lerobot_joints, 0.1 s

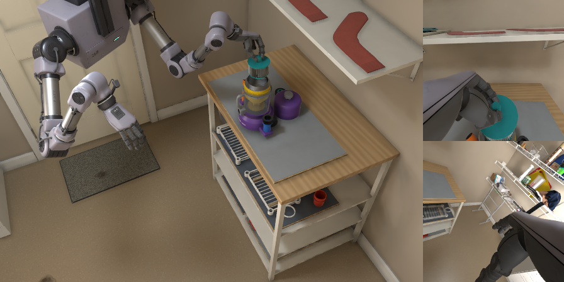R joints 33 37 127 -138 115 -156, 449 -260 365, 0 0 -100, 100 0 0, 96, tips 15 -12 123, 26 105 124, 5 106 125, -16 106 122, -40 102 103. L joints 40 -2 103 -35 -103 72, 601 346 384, 52 -9 -85, -17 -99 0, 14, tips 15 -31 124, 22 -60 125, 5 -59 125, -12 -42 56, -28 -39 51. Torso joints 613. Base. Camera 1317 -869 1464, -42 51 -75, 80 59 -4
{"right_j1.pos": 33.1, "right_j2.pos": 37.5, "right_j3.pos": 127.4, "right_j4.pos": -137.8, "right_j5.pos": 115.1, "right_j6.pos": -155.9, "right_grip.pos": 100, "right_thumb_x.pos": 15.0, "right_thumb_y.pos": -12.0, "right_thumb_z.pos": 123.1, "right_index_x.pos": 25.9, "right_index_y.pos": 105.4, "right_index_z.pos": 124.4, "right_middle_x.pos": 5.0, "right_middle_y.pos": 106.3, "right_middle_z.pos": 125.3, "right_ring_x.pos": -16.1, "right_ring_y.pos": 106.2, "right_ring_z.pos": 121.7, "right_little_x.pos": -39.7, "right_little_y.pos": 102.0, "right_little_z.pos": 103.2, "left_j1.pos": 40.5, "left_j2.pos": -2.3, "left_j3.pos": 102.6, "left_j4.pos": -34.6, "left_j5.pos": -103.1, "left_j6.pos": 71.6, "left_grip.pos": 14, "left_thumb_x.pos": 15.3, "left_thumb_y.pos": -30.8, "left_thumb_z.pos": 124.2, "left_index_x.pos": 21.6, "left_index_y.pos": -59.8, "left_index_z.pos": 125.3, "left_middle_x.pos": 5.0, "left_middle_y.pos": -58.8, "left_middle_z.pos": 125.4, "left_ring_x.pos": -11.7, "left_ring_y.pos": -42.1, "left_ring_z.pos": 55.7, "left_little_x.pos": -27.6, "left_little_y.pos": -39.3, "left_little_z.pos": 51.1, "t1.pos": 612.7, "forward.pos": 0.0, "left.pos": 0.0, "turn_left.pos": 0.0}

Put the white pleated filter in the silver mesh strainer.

{"right_j1.pos": 33.1, "right_j2.pos": 37.5, "right_j3.pos": 127.4, "right_j4.pos": -137.8, "right_j5.pos": 115.1, "right_j6.pos": -155.9, "right_grip.pos": 100, "right_thumb_x.pos": 15.0, "right_thumb_y.pos": -12.0, "right_thumb_z.pos": 123.1, "right_index_x.pos": 25.9, "right_index_y.pos": 105.4, "right_index_z.pos": 124.4, "right_middle_x.pos": 5.0, "right_middle_y.pos": 106.3, "right_middle_z.pos": 125.3, "right_ring_x.pos": -16.1, "right_ring_y.pos": 106.2, "right_ring_z.pos": 121.8, "right_little_x.pos": -39.7, "right_little_y.pos": 102.0, "right_little_z.pos": 103.2, "left_j1.pos": 38.5, "left_j2.pos": -3.0, "left_j3.pos": 101.7, "left_j4.pos": -36.0, "left_j5.pos": -101.2, "left_j6.pos": 71.6, "left_grip.pos": 0, "left_thumb_x.pos": 17.4, "left_thumb_y.pos": -50.8, "left_thumb_z.pos": 117.3, "left_index_x.pos": 20.6, "left_index_y.pos": -48.4, "left_index_z.pos": 121.3, "left_middle_x.pos": 5.0, "left_middle_y.pos": -48.9, "left_middle_z.pos": 120.9, "left_ring_x.pos": -11.6, "left_ring_y.pos": -42.1, "left_ring_z.pos": 55.6, "left_little_x.pos": -27.2, "left_little_y.pos": -39.0, "left_little_z.pos": 51.9, "t1.pos": 612.7, "forward.pos": 0.0, "left.pos": -0.1, "turn_left.pos": 0.0}
